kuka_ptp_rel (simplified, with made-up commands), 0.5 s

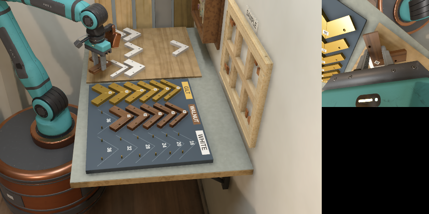R joints 39 -26 123 0 84 -77, 317 -204 73, 0 1 -100, -62 79 0, 35. Camera 254 -1600 946, 18 76 -62, 97 -23 0

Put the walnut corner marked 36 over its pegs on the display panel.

PTP_REL {A1 12.37, A2 7.79, A3 -5.64, A4 -0.06, A5 -2.40, A6 -12.85}
GRIP(0.4)
